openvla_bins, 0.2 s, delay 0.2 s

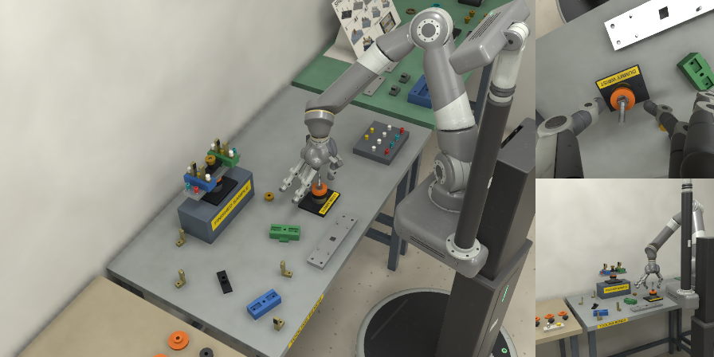R 171 6 1980, 6 71 70, -84 42 -35, 65, tips 0 -45 176, 30 118 163, 0 43 178, -30 125 157. Base. Camera 1494, -6 -72 -69

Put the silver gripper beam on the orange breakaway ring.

132 142 112 124 89 90 110 128 128 128 128 130 127 128 128 128 128 128 128 128 128 128
